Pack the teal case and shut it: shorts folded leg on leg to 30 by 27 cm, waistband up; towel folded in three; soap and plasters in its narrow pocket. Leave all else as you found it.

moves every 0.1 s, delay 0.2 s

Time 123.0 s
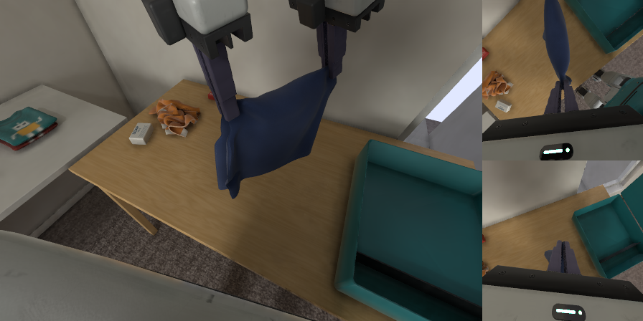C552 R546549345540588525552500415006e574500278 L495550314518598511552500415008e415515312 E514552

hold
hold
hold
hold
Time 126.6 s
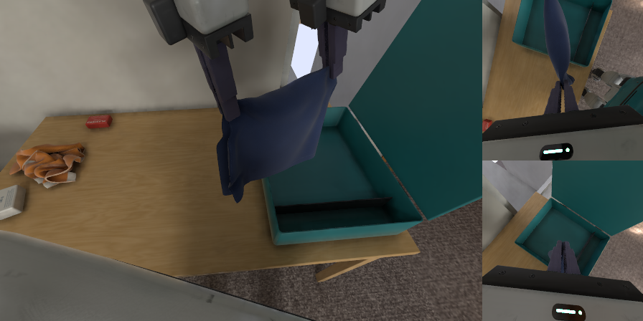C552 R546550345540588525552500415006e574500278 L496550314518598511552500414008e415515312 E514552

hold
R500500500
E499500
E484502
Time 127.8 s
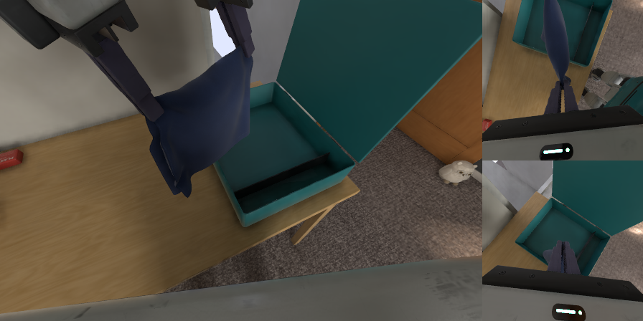C554 R501549355529588538580500439006e551499302 L465549308513598517579500439008e391514276 E493554

hold
hold
hold
hold
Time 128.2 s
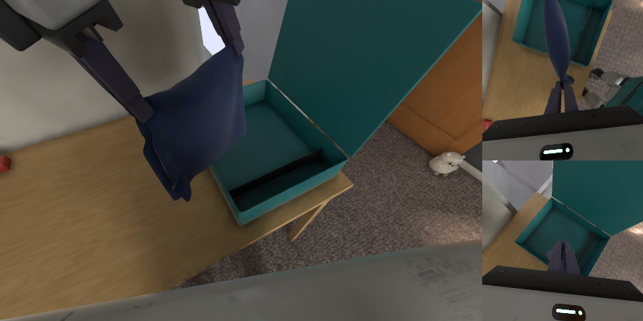C555 R498549355528588538581500441006e549499304 L463549307512598517581500441008e390514273 E491554

hold
hold
hold
hold
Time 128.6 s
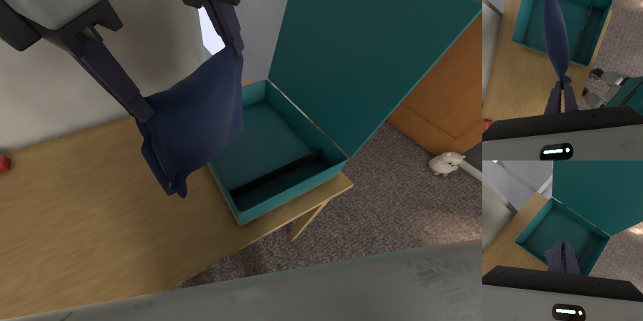C555 R498549355528588538581500441006e549499304 L463549307512598517581500441008e390514273 E491554

hold
hold
hold
hold
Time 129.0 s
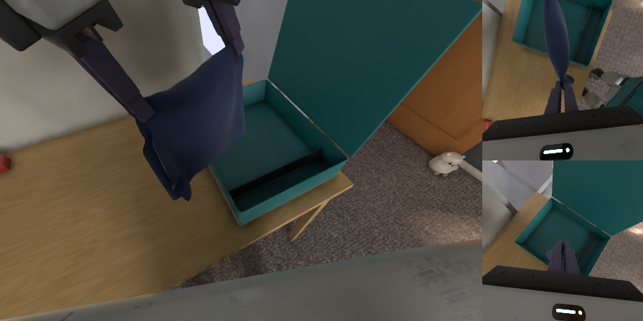C555 R498549355528588538581500441006e549499304 L463549307512598517581500441008e390514273 E491554

hold
hold
hold
hold
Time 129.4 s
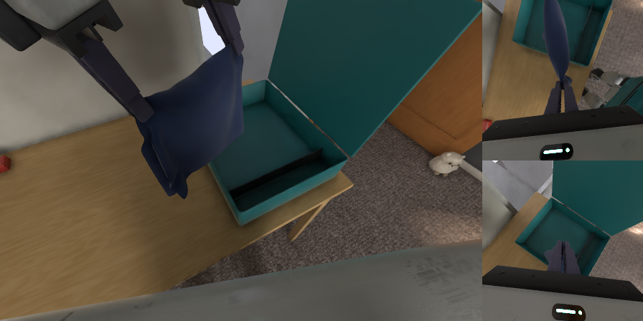C555 R498549355528588538581500441006e549499304 L463549307512598517581500441008e390514273 E491554

hold
hold
hold
hold
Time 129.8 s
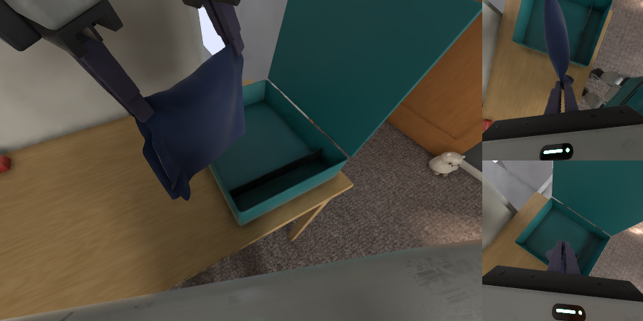C555 R498549355528588538581500441006e549499304 L463549307512598517581500441008e390514273 E491554

hold
hold
hold
hold
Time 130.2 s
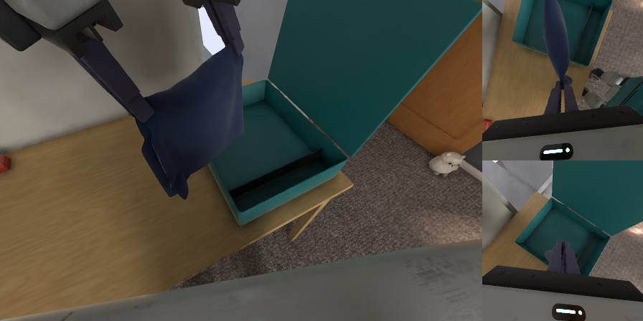C555 R498549355528588538581500441006e549499304 L463549307512598517581500441008e390514273 E491554

hold
hold
hold
hold
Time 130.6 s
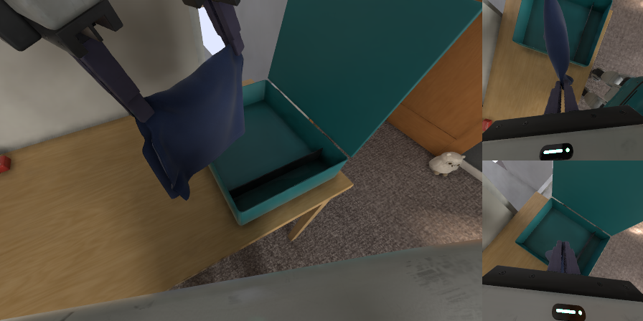C555 R498549355528588538581500441006e549499304 L463549307512598517581500441008e390514273 E491554

R507499507501502502500 L503500510501502502500e505493502
R514499515502505503500 L506500521502505503500e511488505
R522500524503507505500 L511499533503507505500e519490512
R526500530504509507500 L512499541504509506500e525493517
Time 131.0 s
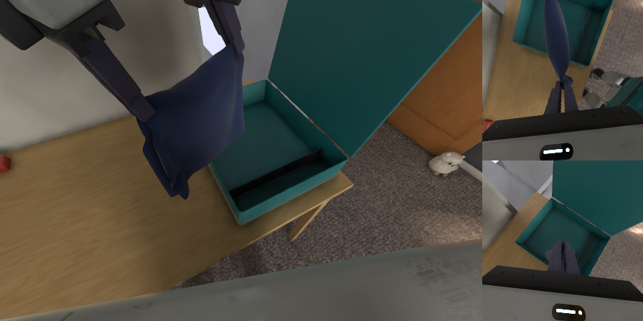C555 R499548356527588539580501440006e551499304 L464549309511598517580501440008e391512274 E491554

R527500531505509507500 L513500544505509506500
R525500530505509507500 L512500543506509506500
R523500529505508506500 L511500542507508506500
R522500528505507506500 L510500541507508506497
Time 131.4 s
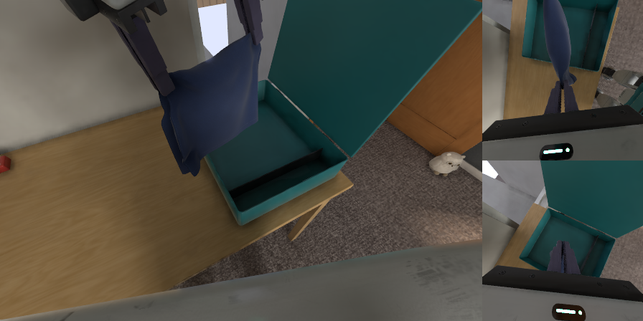C555 R510549368524588540572512431006e558501305 L469549325506598521572511431008e401509280 E491554

R520500527506507506500 L509501539506508506500
R518500527506507506500 L508500538507507506500
R514500525506507505500 L507500537507506505500
R513499524507506505500 L505500536507506505500e518498505
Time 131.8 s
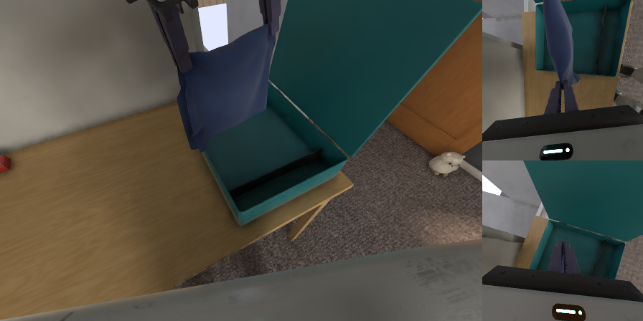C555 R520549381521587544561524425006e565503306 L473550343500596529561523424008e413509286 E491554

R511499524507505505500 L504500534507506504500e516498504
R509500523507505505500 L503500532508505504500
R505501522507504504500 L501501531508504504500
R503501521506504504500 L499501529507504504500
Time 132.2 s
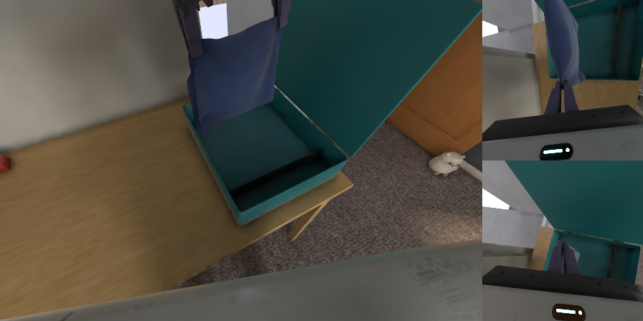C555 R526549392518584550552535422006e567505307 L476550359496593538551534421007e422508289 E491554

R501500520506504504500 L497500527507504504500
R499501519507503504500 L496501525507503504500
R497505518507502504500 L495505523507502504500
R496510518507502504500 L494511522507502504500
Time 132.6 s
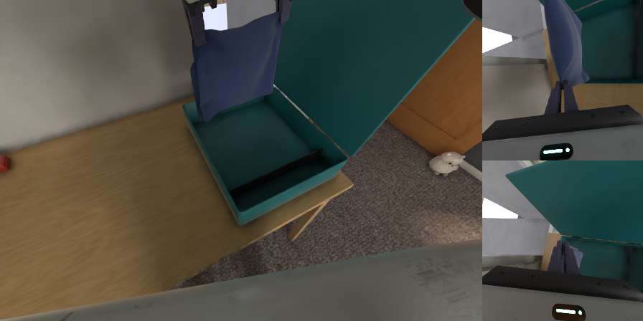C555 R528549402517581557544545423006e566508308 L476550372493588547544545422007e427509290 E491554

R495520518507502503500 L493521521507502503500
R495531518507501503500 L493530520507502503500
R494538517507501503500 L493538519507501503500
R495540516507501503500 L494539518507501503500
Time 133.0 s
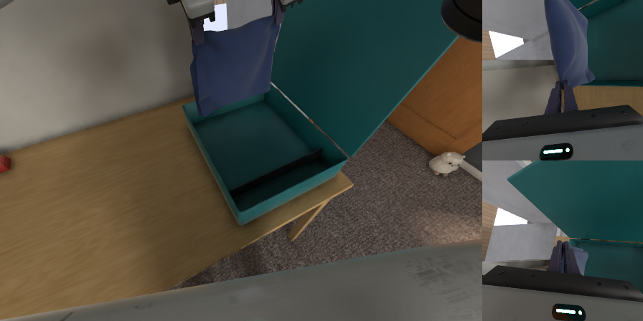C555 R526555410514576564539555426006e564512310 L473556382490582556539555426007e428514292 E491554

R495531512505500503500 L495531513505501503500
R496519507504500502500 L496520508503500502500
R499508503 L499509503502500501500
R499503500
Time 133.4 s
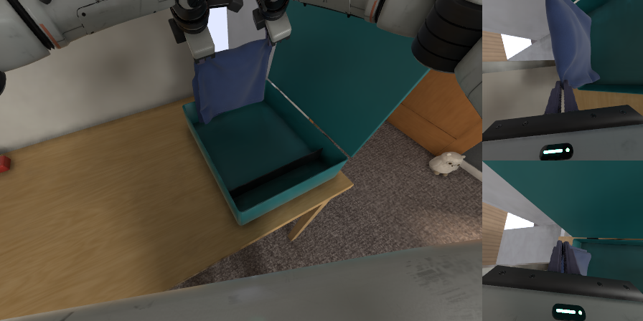C555 R524571416512570570536563431006e564522311 L471572389487577563535563431007e427523293 E491554

R500499500
hold
hold
hold
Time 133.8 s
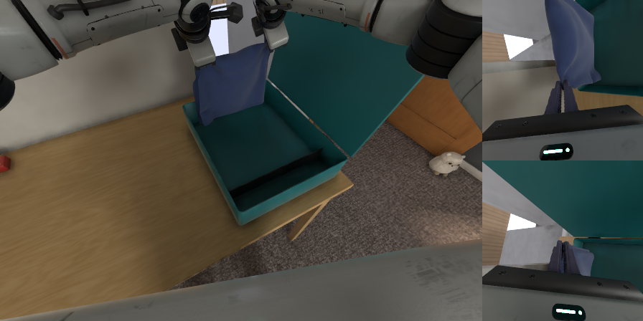C555 R523574417512569571535564432006e564523312 L470574391487575564535564432007e427524294 E491554

L499499500
R500498500 L499498500
hold
hold
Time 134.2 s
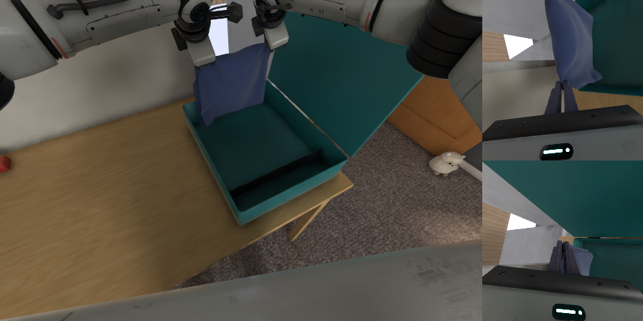C555 R523574417512569571535564432006e564523312 L470574391487576564535564432007e427524293 E491554

hold
hold
hold
hold
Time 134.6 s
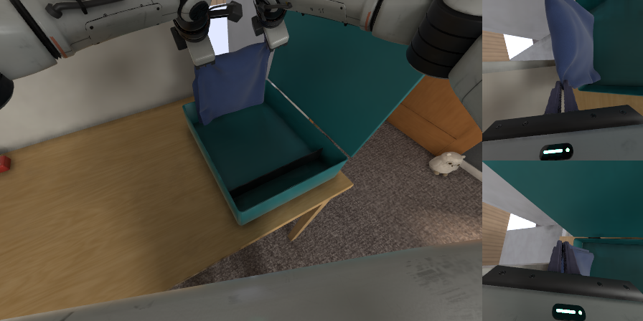C555 R523573417512569571535564432006e564523312 L470574391487576564535564432007e427524293 E491554

hold
hold
hold
hold
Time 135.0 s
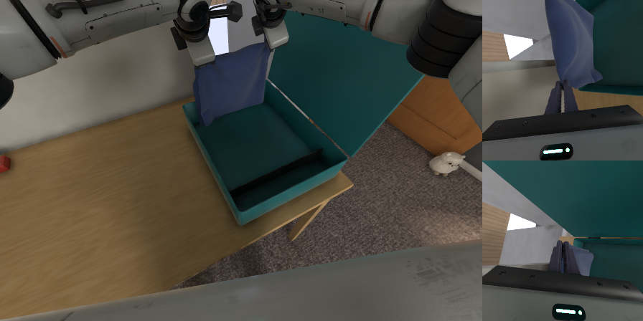C555 R523573417512569571535564432006e564523312 L470574391487576564535564432007e427524293 E491554

hold
hold
hold
hold
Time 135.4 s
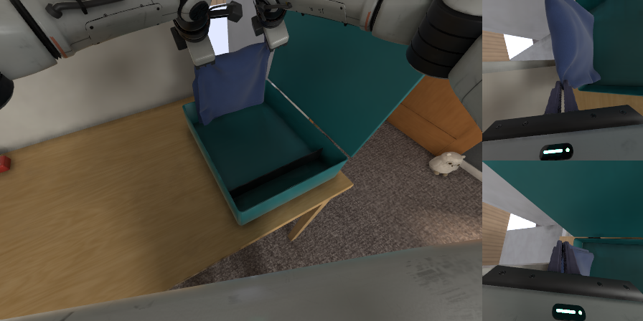C555 R523573417512569571535564432006e564523312 L470574391487576564535564432007e427524293 E491554

hold
hold
hold
hold
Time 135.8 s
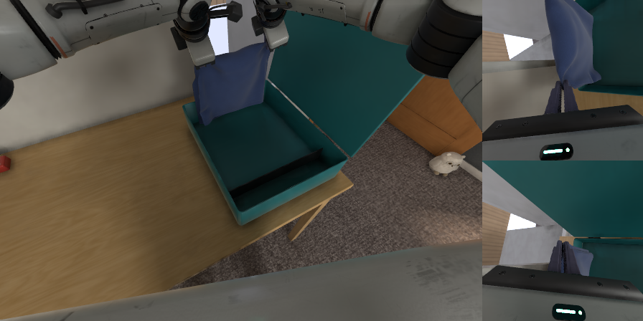C555 R523573417512569571535564432006e564523312 L470574391487576564535564432007e427524293 E491554

hold
hold
R500501500 L500501500
R500505500 L500505500
R500511500 L500511500
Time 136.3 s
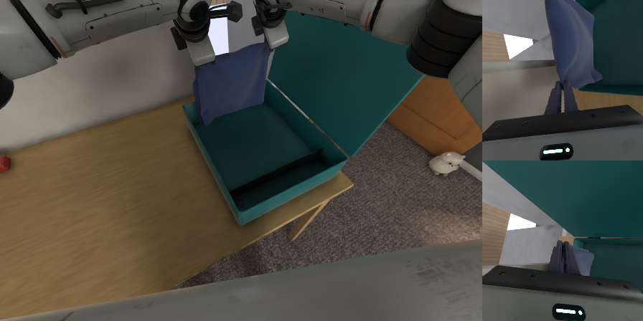C555 R523573417512569571535564432006e564523312 L470574391487576564535564432007e427524293 E491554

R500517500 L500518499
R500522499 L500522499
R502523496 L502522496e498508500
R506522491499500500500 L505522490499500499500e497507500
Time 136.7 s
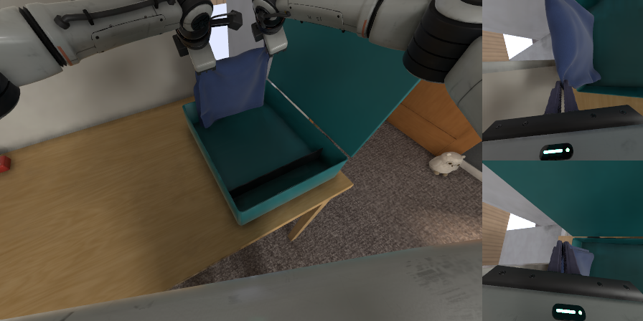C555 R523578417512569571535564432006e564525312 L470579390487576564535564432007e426527294 E491554

R508520486498500500500 L507520486498500499500e496506499
R508517484498500499500 L508517484498500499500
R509514483498500499500 L508514482498500499500
R510511483498500499500 L509511482498500499500
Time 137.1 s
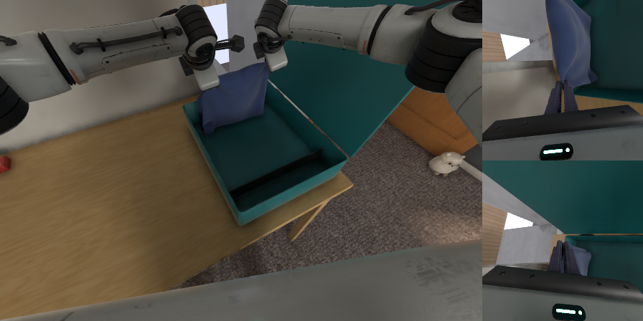C555 R525588414512570570536563431006e568529312 L472589387487577563535563431007e425531294 E491554

R510509481498500499500 L510509481498500500500
R511508480497500500500 L510508480498499500500
R512506479497500500500 L510507478497499500500
R511505478 L511505478
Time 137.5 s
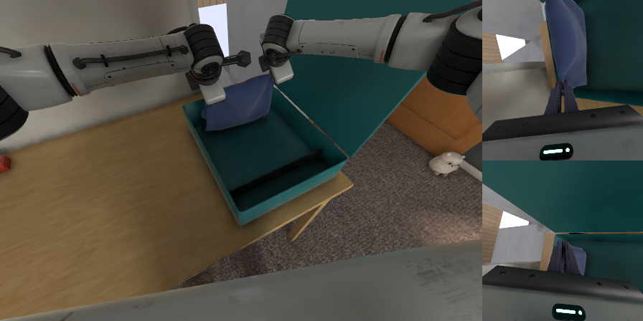C555 R529594406513572568537561430006e576529311 L476594379488578561536561429007e424532293 E491554

R509503482499500500500 L509503482498500500500
R507501488498500500500 L506501488
L503500494
hold
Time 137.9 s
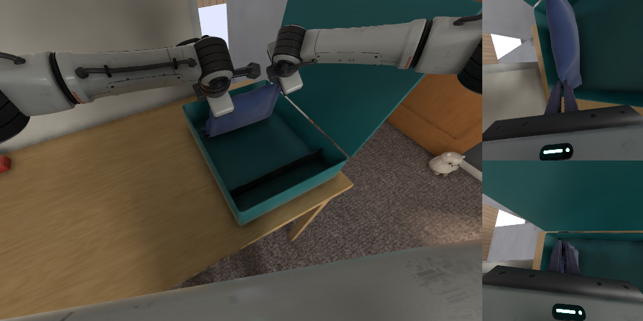C555 R534596397512574567537559428006e584528309 L480597370488580558537558427007e424533293 E491554

hold
R500500499
hold
hold
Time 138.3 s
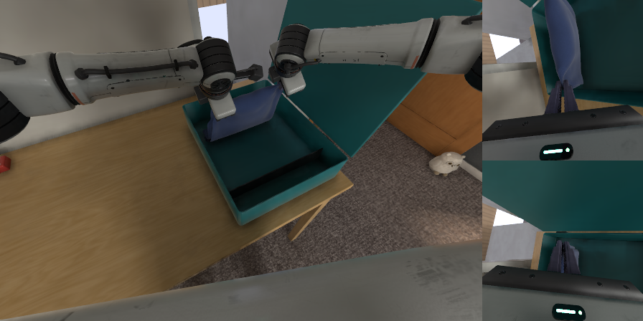C555 R535596396512575565537558427006e585527308 L481597368488581558537558427007e424533293 E491554

hold
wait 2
R502503496 L502504496
R504508492 L505508491500499500500e501500500
R507514487 L507513486
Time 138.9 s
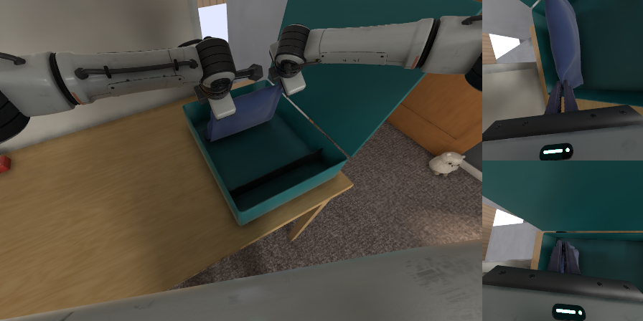C555 R535596395512575565537558427006e585527308 L481597368488581558537558427007e424533293 E491554

R509517484500499501500 L509516484499499501500
R509519482 L509520482
R510519482 L509519482
R510520482499500501500 L509519482500500501500
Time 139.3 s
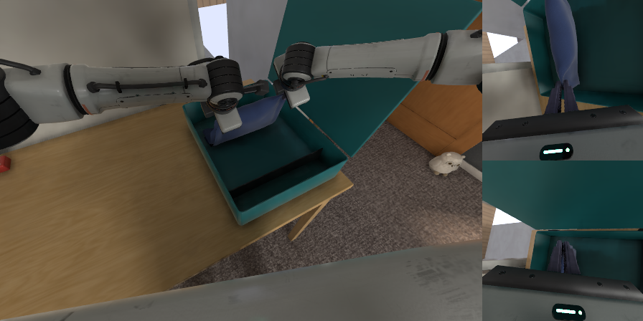C555 R538603389511575566537558428006e590529307 L485603362487581557537557427007e425535294 E491554

R509519483499499501500e513505494 L509519483499499502500
R509519483499499501500e512504494 L509520482
R509520483499499501500e511506493 L508519483500499501500
R509520483499499501500 L508520482499499501500
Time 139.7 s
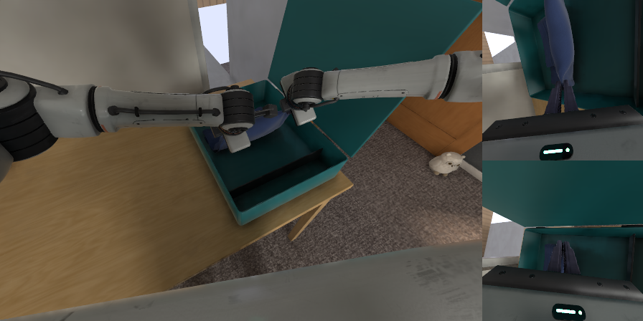C555 R542611381510575565538558428006e596533304 L489612354485581556537557427007e428540294 E491554

R510520483499499502500 L510520483499499501500
R509521483499499502500 L509521483
R508521484499499502500 L508520483499499502500e511510499
R509521484499499502500 L508520483e513510499
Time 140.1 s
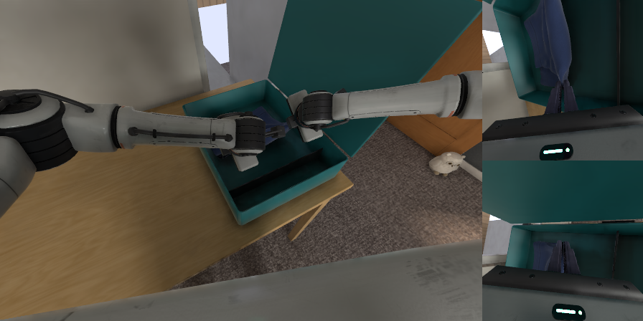C555 R546620374507577564537558427006e601536301 L493621347483581556537557427007e433545294 E491554

R509520484499499502500 L509520484499499501500e514510499
R506515488499499501500 L506516488499499501500e509510498
R504509493 L503509493e505508498
R502505496 L502504496e502504499
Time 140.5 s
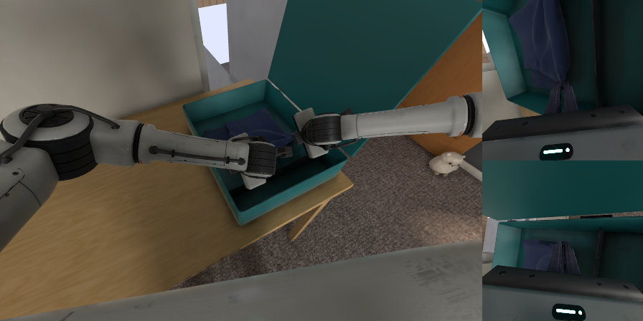C555 R550629367504577563537558427006e606540297 L496630339481582554537557427007e438550293 E491554

Le502501500
L500500500
hold
L500500500
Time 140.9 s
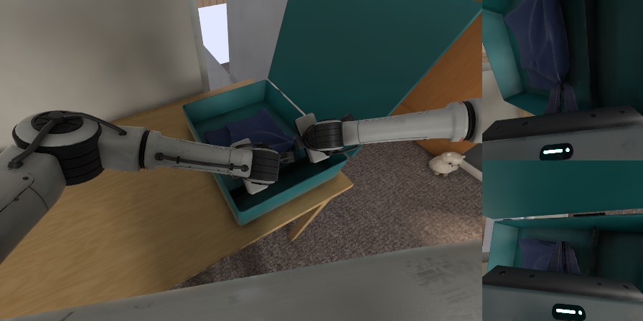C555 R550631365503578563537558427006e607541296 L497632338480582554537557427007e440552293 E491554

hold
hold
L501501500
hold
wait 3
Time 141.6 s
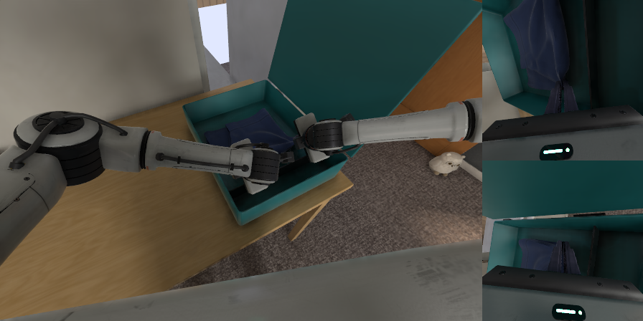C555 R550631365503578563537557427006e607541296 L497632338480582554537557427007e440552293 E491554

R500500500500499500534 L500500500500500500533
hold
hold
hold
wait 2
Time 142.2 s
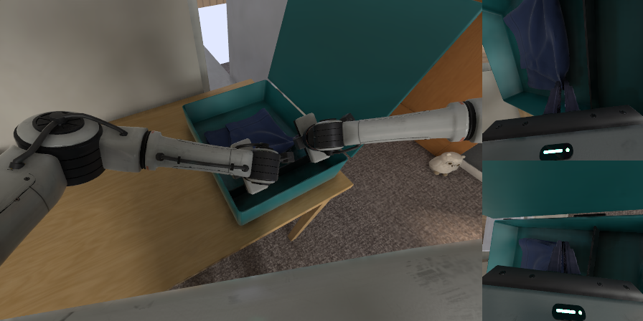C555 R550631365503578563538557428016e607541296 L497632338480582554537557427019e440552293 E491554

hold
hold
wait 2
R500496498 L501495498
R500488493 L502487494
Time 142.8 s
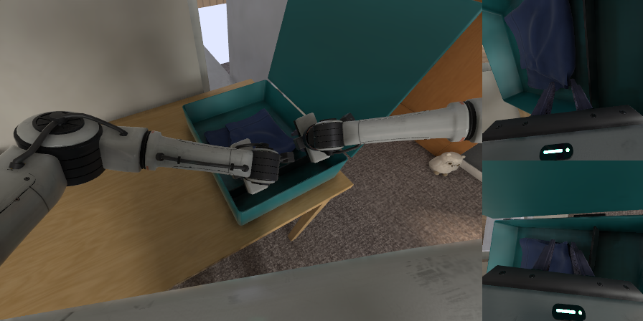C555 R550631365503578563538557427040e608541296 L497632338480582554537557427040e440552293 E491554

R500479489 L503478491
R499471487 L504471489
R499464487 L504464488e500479504
R499458488 L503457490
